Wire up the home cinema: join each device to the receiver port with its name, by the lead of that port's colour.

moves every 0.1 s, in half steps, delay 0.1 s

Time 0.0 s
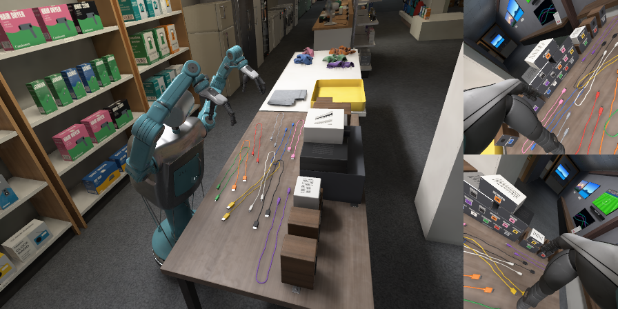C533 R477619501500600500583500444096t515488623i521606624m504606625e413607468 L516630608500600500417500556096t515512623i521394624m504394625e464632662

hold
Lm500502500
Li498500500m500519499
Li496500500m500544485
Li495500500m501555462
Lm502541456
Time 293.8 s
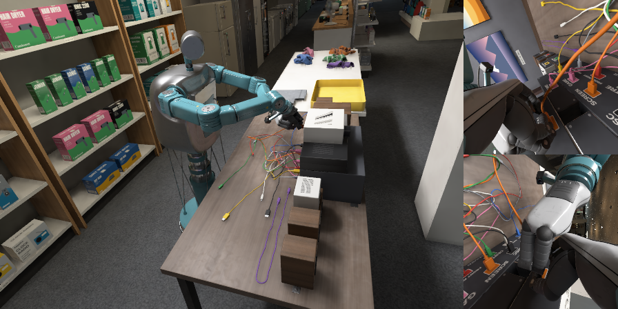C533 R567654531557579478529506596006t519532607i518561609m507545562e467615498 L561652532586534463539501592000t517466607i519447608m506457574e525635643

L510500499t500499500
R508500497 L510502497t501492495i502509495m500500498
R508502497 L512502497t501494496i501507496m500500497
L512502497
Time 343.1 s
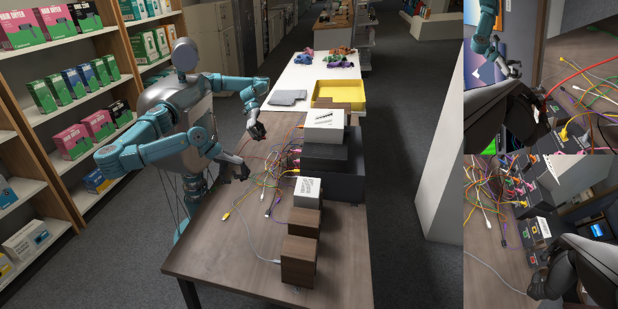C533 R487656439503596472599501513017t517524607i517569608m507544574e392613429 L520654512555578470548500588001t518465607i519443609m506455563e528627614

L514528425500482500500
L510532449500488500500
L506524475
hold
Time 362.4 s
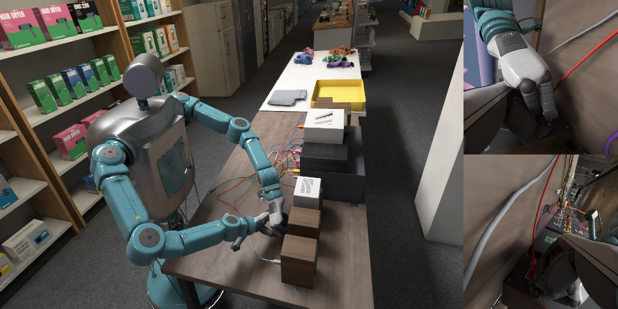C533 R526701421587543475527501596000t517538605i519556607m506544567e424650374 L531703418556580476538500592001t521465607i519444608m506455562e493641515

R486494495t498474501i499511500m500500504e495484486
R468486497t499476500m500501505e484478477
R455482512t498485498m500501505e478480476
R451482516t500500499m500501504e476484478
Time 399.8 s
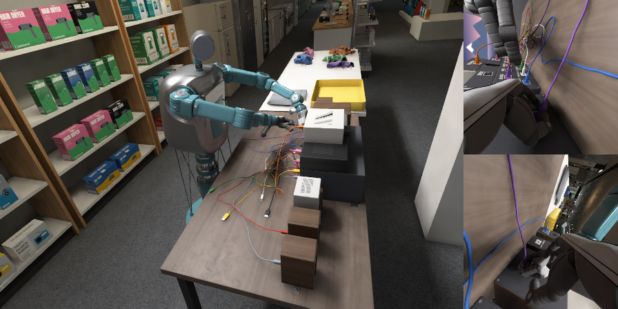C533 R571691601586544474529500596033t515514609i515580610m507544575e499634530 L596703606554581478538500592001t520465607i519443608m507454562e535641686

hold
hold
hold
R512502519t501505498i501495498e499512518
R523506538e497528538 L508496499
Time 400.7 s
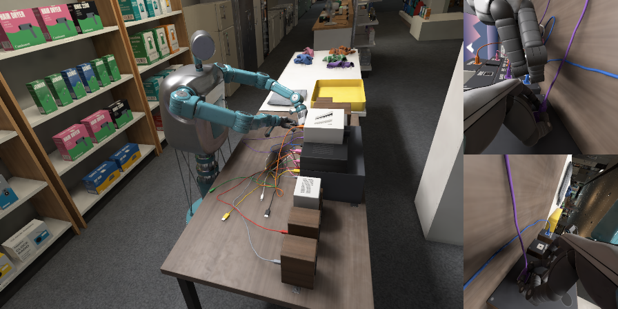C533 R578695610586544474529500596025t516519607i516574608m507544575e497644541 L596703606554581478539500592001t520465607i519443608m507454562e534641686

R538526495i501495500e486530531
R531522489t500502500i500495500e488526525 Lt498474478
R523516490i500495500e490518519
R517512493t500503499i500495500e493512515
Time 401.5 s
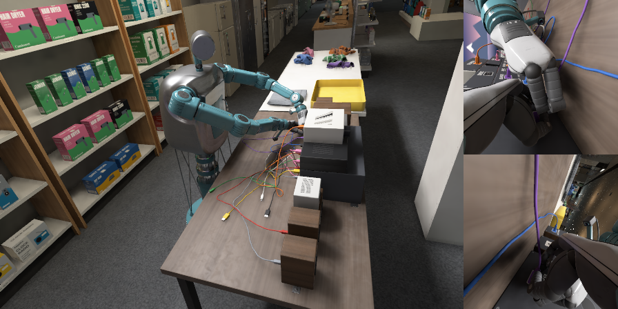C533 R588702609586544474528500596011t518527606i518562608m507544575e493652550 L596703606553581478539500592001t520465607i519443608m507454562e534641686

R506502498t500504500i500495500
R508500497t500504500i501495500
R510500495t500504500i501495500e497506506
R512500495t500504500i500499500e495508508
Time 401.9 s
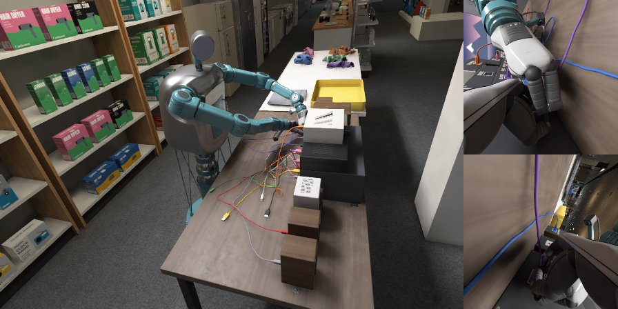C533 R589702608586544474529500596003t518532607i519556608m507544575e493652551 L596703606554581478539500592001t520465607i519443608m507454562e534641686

R511502493t500504500i500501500e497504508 L510496497
R511502493t500504500e501498508
R509502493t500504500e500496506 L512496497
R509502493t500503500
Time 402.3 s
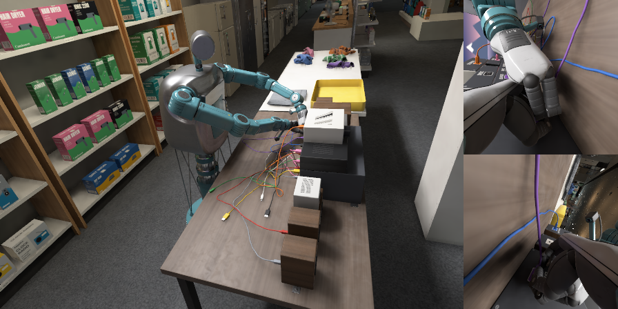C533 R591702608586544474528500596000t518536606i519556608m507544575e493653553 L596703606553581478538500592001t520465607i519443608m507454562e535641686

R511500493t500503498i500494497m500500499 L512496497
R511502493t501513491i503484490m500500497 L512498495
R513500493t503522483i505476481
R513502491t504526480i507474479m500500497 L512498495
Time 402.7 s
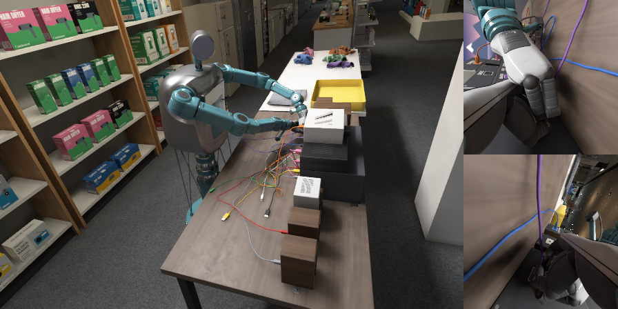C533 R591702608586544475528500596000t518537606i518557608m507544574e493653554 L596703606554581478539500592001t520465607i519443608m507454562e535642685

Rm500500497
Ri506474479m500500497
Rm500500497
Rm500500497
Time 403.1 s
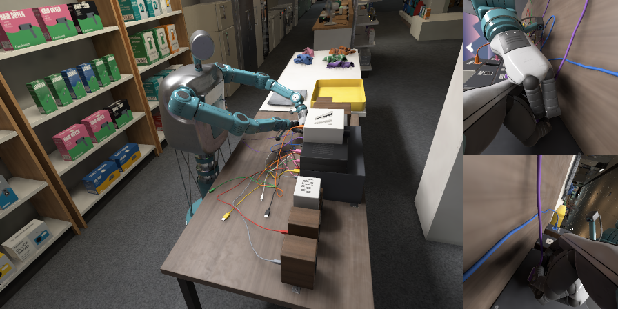C533 R592702608586544475528500596000t518538605i519557608m507544569e493652555 L597703606554581478539500592001t520465607i519443608m507454562e535642685

hold
R507502491m500500497 L508498495
R503502494 L504498498
R498502496t504526480i507473478m500500497 L500498500
R494502497 L498498500e502492506
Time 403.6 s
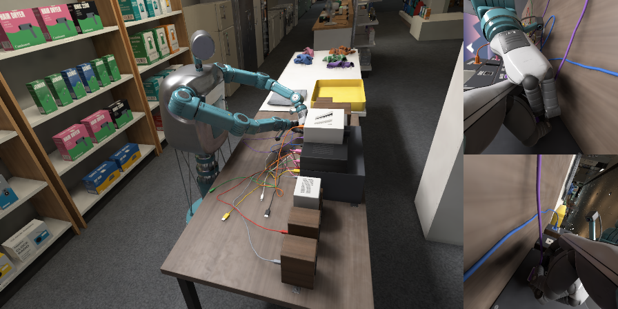C533 R591702608586544475528500596000t518538606i519557608m507544565e493653554 L596703606554581477538500592001t519465607i519443608m507454562e535642686

Rt504527479i507472477m500501498 L498498500e502492504
Le500496502
R498502498
Rt504527478i507471475 Lt498475478i506526477
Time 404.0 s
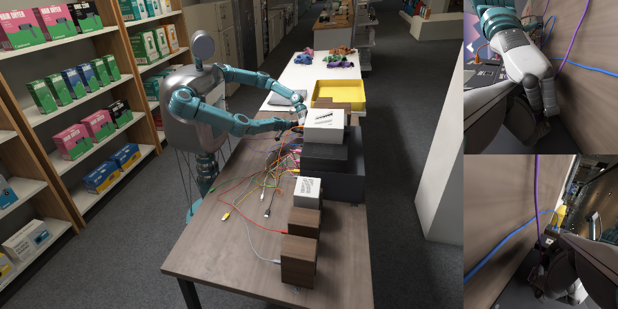C533 R591702608586544474528500596000t518539606i518557610m507545563e493653552 L596703606554581478538500592001t519465607i518443609m507454562e535641686

Ri507472475 Lt500479486i505522484
Rt503519486i505477482m500499502 L498496500t499492496i502508496
R498500498t501505495i502493493m500499506 Lt500501500i500499500
Rt500492500i500505498m500499510 L498496500t500502500
Rt500490501i499507498m499499509 Lt500502500i499498500
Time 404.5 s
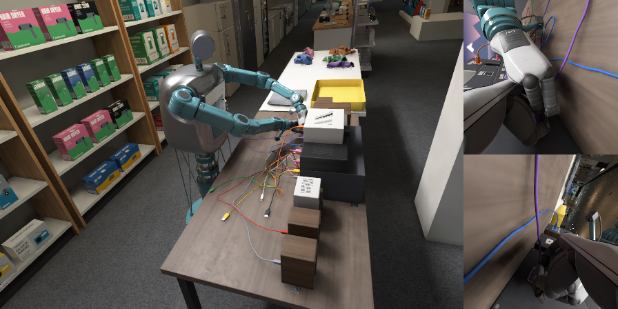C533 R591702608586544474529500596000t518540606i519557610m507544565e493653552 L596703606554581477538500592002t518465607i519443609m507454562e535641687

Rt500489502i499508499 Lt500502499i499498499
R498498502t500495501i499504500m500500502 L498498500t500505499i499494499m500501502
R492488505i500501500 L490490503t499507499i499493499m500502506
R483476507i500499501 L483478507t499504500m500502507
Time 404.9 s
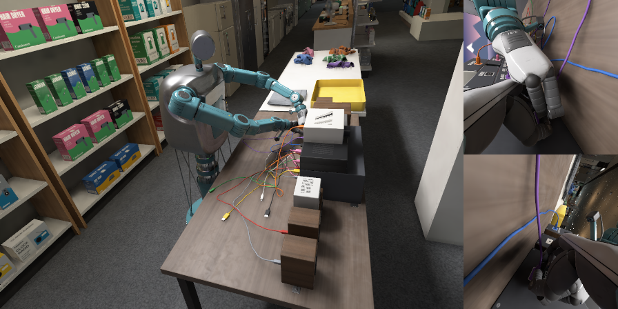C533 R590702607586544474529500596009t518530607i518565607m506543574e493653552 L596703606554581477538500592007t519469606i518439608m507455563e535640687

R473464510 L475466512m500501507
R466460507i500499500e499500458 L471460518m500500506
R462468471 L490468549
R458476431 L511478579
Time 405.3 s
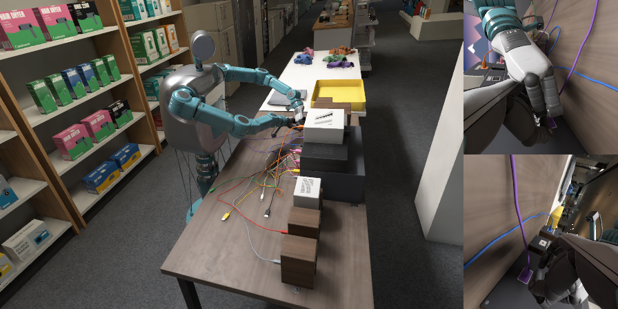C533 R585695609586544474529500596009t518530607i518564608m506543574e494652545 L591696609554581478538500592013t518473606i517434608m507457572e533636693

R458464409500502500500 L514478595500494502500e471480557
R458446405500506500500 L504470598500486504500m500500501e467466563
R463422419502512502500 L489456589503470508500
R471404434502518504500 L476452578503456514500
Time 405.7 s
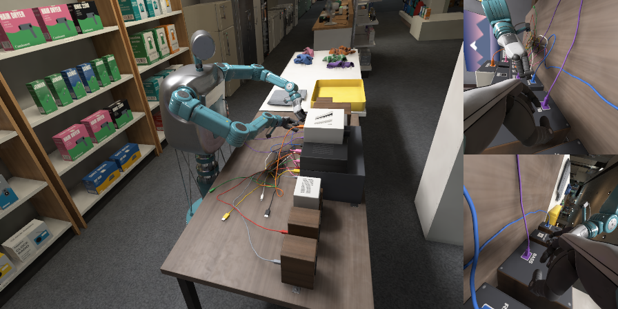C533 R576687592585544473530500595009t518530607i518564608m506543574e490650523 L592690628554582480533500594013t518473606i517434608m507457574e527631706

R480388451502522506500e511436459 L469448567501448516500
R485384461502524506500 L463448557501446518500
R484384457502526506500 L460446547499444518500
R478392448502526506500 L459446543497442518500
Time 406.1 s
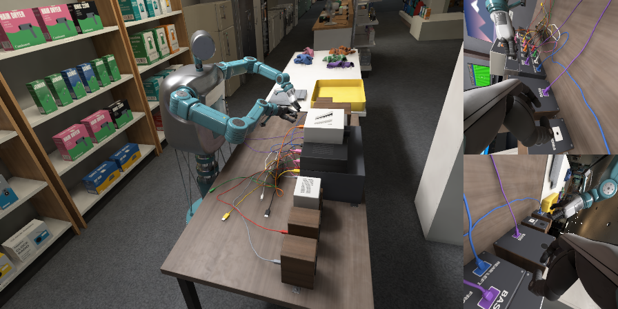C533 R571665580579548462544500590009t518530607i518564608m506543574e491638512 L585680643549587500499500600013t518473606i517434608m507457574e517621718

R470412428502528506500 L457444542495442518500
R463434411505530508500e480456453 L455444544493442519500
R455460397505532508500 L454440546493444517500
R453480389504532506500 L452440546493448515500
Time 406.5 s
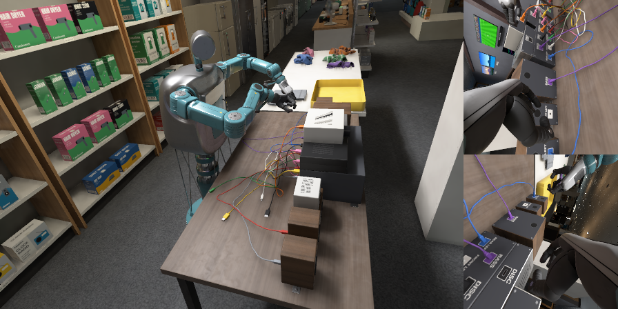C533 R564646565568553448561500580009t518530607i518564608m506543574e489628505 L575668653534593515457501590013t518473606i517434608m507457574e508616726

R453496385506534505500 L457448542493460511500
R453502385506534505500 L466460531495474506500
R453504385506536505500e439492445 L481478518498488504500
R453504385506536505500
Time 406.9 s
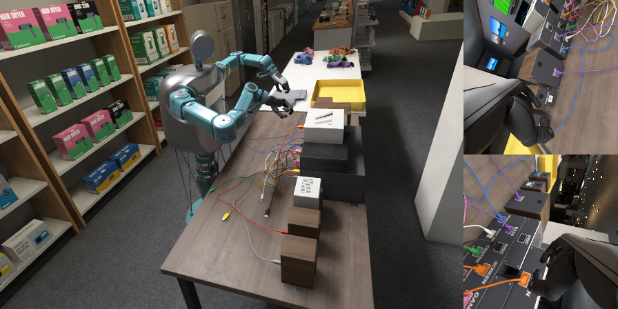C533 R553644541552558437578500563009t518530607i518564608m506543574e478627492 L566657662522596519433501574013t518473606i517434608m507457574e499613730

R453502387508536505500
R451504388508534505500
R451502388508534503500
R451502388508534503500
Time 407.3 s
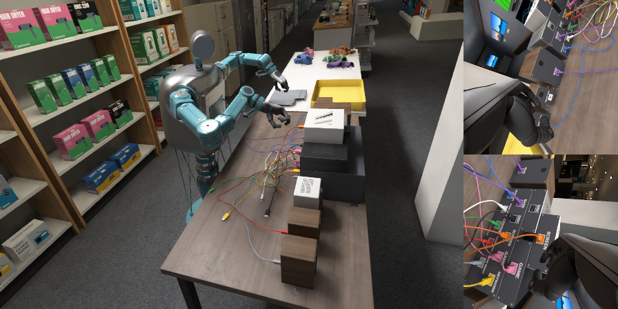C533 R542645516532563430591500541009t518530607i518564608m506543574e464625482 L565656663520596519432500573013t518473606i517434608m507457574e498612731

R451504388508534503500e423486470
R451504388508534503500e424482474
R453512387508534501500e426486480
R453524391508532501500e429490486
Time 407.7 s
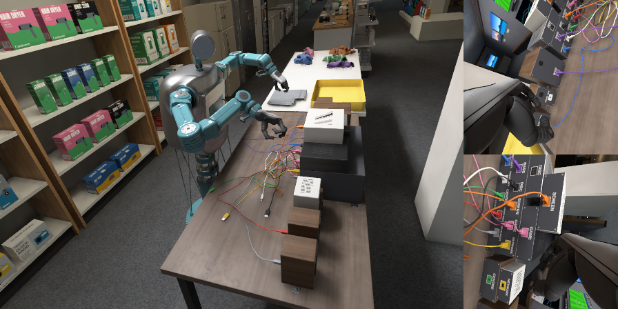C533 R531646491513568428598500517009t518530607i518564608m506543574e447623475 L565656663520596519432500573013t518473606i517434608m507457574e498612731

R458546399508530501500
R463568413506530500500
R470592432506528500500
R478608452506526500500
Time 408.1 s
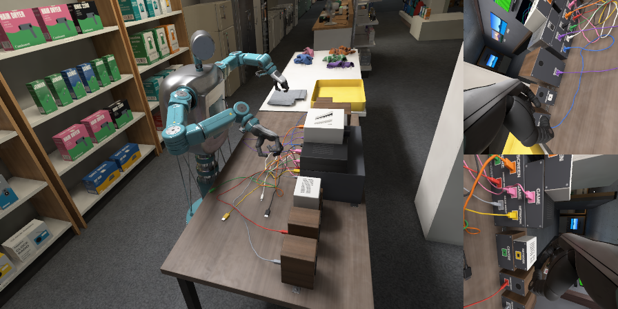C533 R521655470496573431600500494009t518530607i518564608m506543574e434622473 L565656663520596519432500573013t518473606i517434608m507457574e498612731

R483616463506524500500
R488618473506522498500
R490616477506520498500
R490610479504518498500
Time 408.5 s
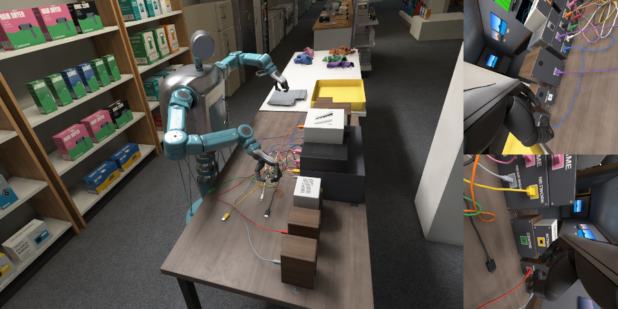C533 R517680461484576437597500476009t518530607i518564608m506543574e433629474 L565656663520596519432500573013t518473606i517434608m507457574e498612731

R493588483502512500500e515526509
R493562487502508500500
R495532492
hold
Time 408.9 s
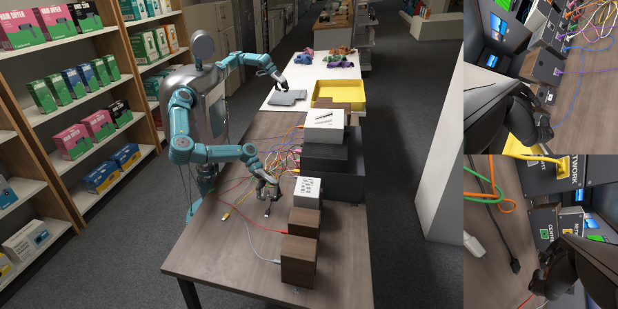C533 R515699457478577441594500466009t518530607i518564608m506543574e436636476 L565656663520596519432500573013t518473606i517434608m507457574e498612731

hold
hold
hold
hold
R500518498t499497500i499503500
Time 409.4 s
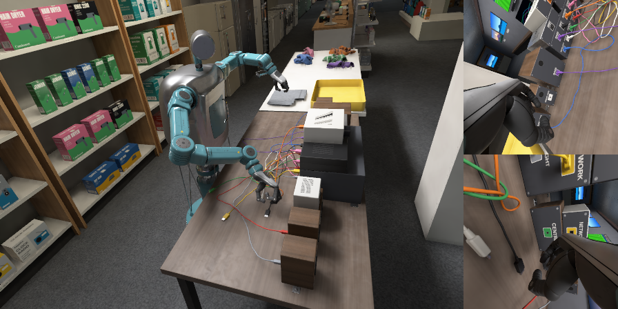C533 R514700457478578441594500466009t518530607i518564608m506543574e436636476 L565656663520596519432500573013t518473606i517434608m507457574e498612731

R498536496500502498500t499492501i499508500
R496548496500504498500
R496548498t499496500
R498540500t500499499
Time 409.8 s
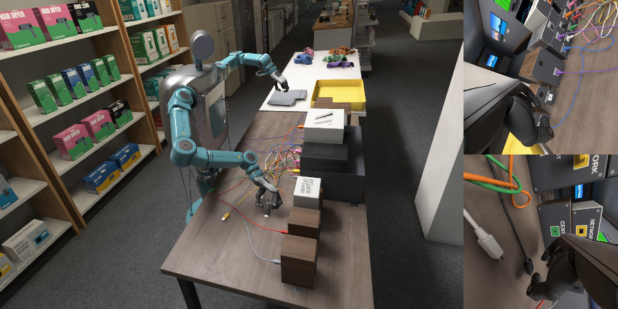C533 R514708456478578441593500464019t517523608i517571608m506543574e437639477 L565656663520596519432500573013t518473606i517434608m507457574e498612731

R500528500
R500516500
hold
hold
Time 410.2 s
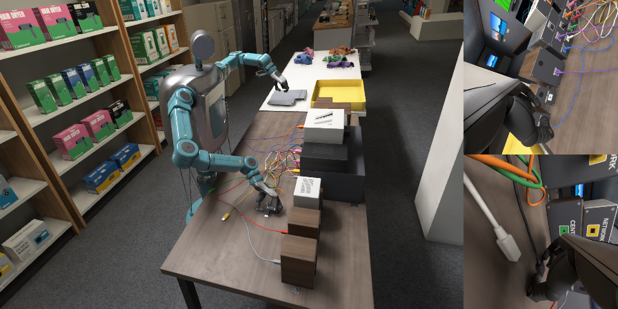C533 R514713456478578441593500464020t517523606i517572608m506543574e438642478 L565656663520596519432500573013t518473606i517434608m507457574e498612731

Rt500503500i500497500
R500500498t500505500i500495500
hold
Ri501495500
Ri501495500
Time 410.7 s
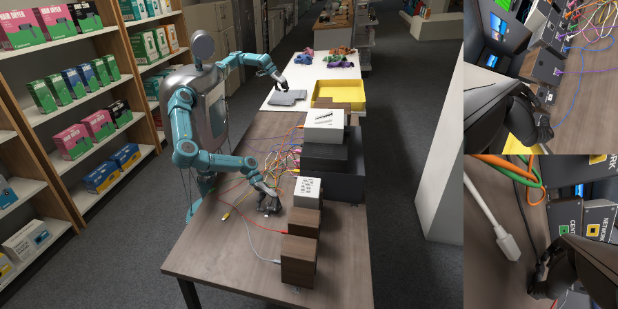C533 R514713456478578441593500464014t517527606i517568608m506543574e438642478 L565656663520596519432500573013t518473606i517434608m507457574e498612731

R498498500t501501500i501495500
Rt501502500i501495500
R500496500t500503500i500495500
R502474500t500504500i500495500
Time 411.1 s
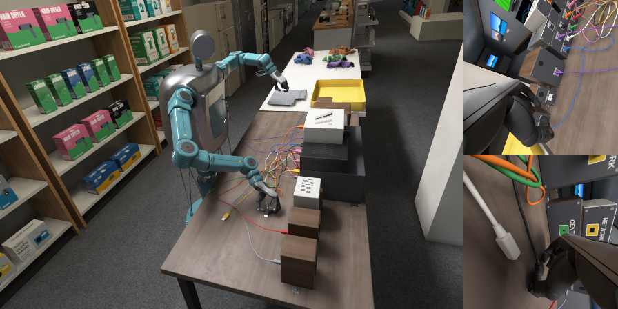C533 R513713456478578441593500464009t518529607i518562608m506543574e438642478 L565656663520596519432500573013t518473606i517434608m507457574e498612731

R502446502500498500500t500504498i500495497
R503418508500490500500t501515492i503486490m500500497
R505402514500484500500t503525485i505478483
R508396519500478500500t504527483i506475481m500500497
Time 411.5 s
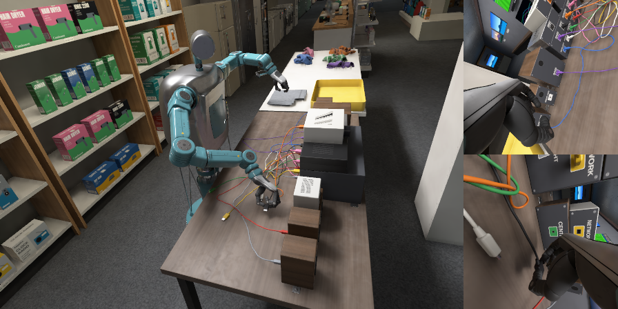C533 R514702457480578441594499467006t518530606i518560608m507543574e435637476 L565656663520596519432500573013t518473606i517434608m507457574e498612731

R510394525500476500500t504528481i505473479m500500497
R513396531500472500500m500500497e479454490
R517402539500470502500m500500497e485458491
R522410550500468502500t502528480m500500497
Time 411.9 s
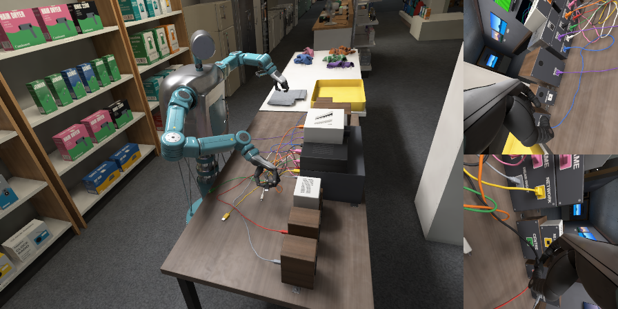C533 R516680462491578438599499485006t519531607i518561608m507544569e429627473 L565656663520596519432500573013t518473606i517434608m507457574e498612731

R527418562500468500500
R532434576500466500500i506472478m500500497
R539448585500464500500
R542462593500462500500
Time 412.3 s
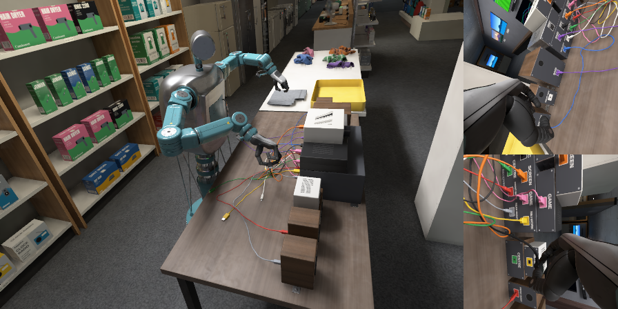C533 R522662475506578437600500509005t519532607i518561609m507544566e430623472 L565656663520596519432500573013t518473606i517434608m507457574e498612731

R542474595500462500500m500501498
R542478597500462500500
R544480597502462500500e557500509
R544482599502462500500e559498511
